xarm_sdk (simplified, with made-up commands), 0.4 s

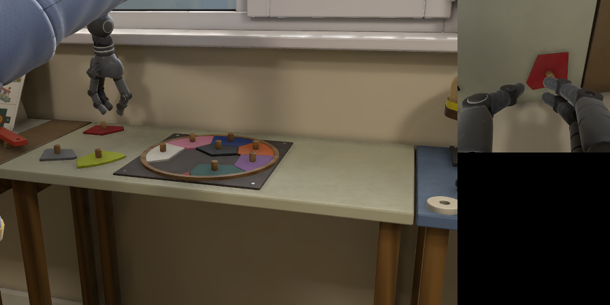R 780 327 76, 17 13 -98, -23 97 9, 31, tips 0 -27 177, 15 26 178, -15 26 178. Base. Camera -231 -1037 455, 72 63 -31, 65 -76 -2
arm.set_servo_cartesian([779.9, 326.7, 76.1, 174.9, 10.9, -167.8])
arm.set_gripper_position(171)
arm.move_thumb(0.0, -27.3, 176.6)
arm.move_index(15.2, 26.0, 178.1)
arm.move_middle(-15.2, 25.8, 178.0)
base.move(0.0, 0.0, 0.0)

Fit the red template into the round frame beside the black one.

arm.set_servo_cartesian([774.6, 367.8, 68.8, 174.9, 12.3, -167.3])
arm.set_gripper_position(172)
arm.move_thumb(0.0, -27.8, 176.7)
arm.move_index(15.2, 26.1, 178.0)
arm.move_middle(-15.2, 25.5, 178.0)
